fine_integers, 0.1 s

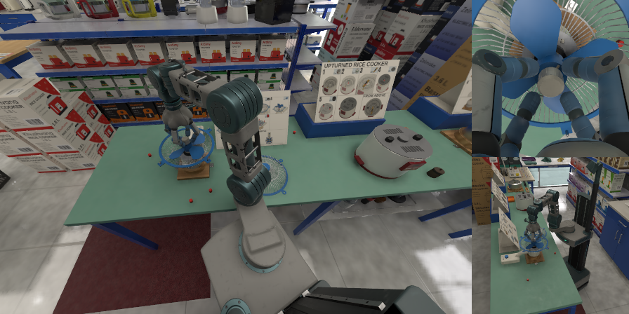R 547 90 1071, 0 0 -100, -80 60 0, 43, tips 0 -31 157, 31 0 157, 0 31 157, -31 0 157. Base. Head -28 51. Camera 7 127 1550, 56 -30 -78, -47 -88 0
54689,8996,107055,14032,-28106,-38,4336,0,-3105,15682,3144,0,15735,0,3132,15732,-3117,0,15707,0,0,0,-4898,8889

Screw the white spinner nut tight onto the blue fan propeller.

54670,8966,107082,13952,-28149,-43,3625,0,-2705,15682,2544,0,15735,0,2532,15732,-2617,0,15707,23,1,3,-4876,8887
